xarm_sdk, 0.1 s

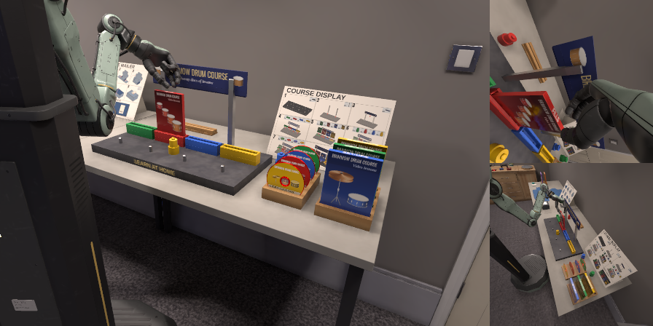R 536 -179 268, -30 -58 -75, 88 -48 2, 30, tips 20 31 149, 31 80 150, 8 81 150, -14 49 78. Base. Camera -652 -425 485, 91 -4 -41, -2 -100 4
arm.set_servo_cartesian([536.3, -178.6, 267.5, 178.6, 41.0, 60.4])
arm.set_gripper_position(224)
arm.move_thumb(19.5, 31.2, 148.6)
arm.move_index(30.7, 80.4, 150.1)
arm.move_middle(8.1, 80.8, 149.9)
arm.move_ring(-13.6, 48.5, 77.8)
base.move(0.0, 0.0, 0.0)

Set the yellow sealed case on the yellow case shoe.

arm.set_servo_cartesian([504.1, -212.0, 275.8, 178.0, 39.6, 59.9])
arm.move_thumb(19.7, 31.0, 148.7)
arm.move_index(30.7, 80.5, 150.1)
arm.move_middle(8.1, 80.9, 149.9)
arm.move_ring(-13.6, 48.6, 79.1)
base.move(-0.1, 0.0, 0.0)
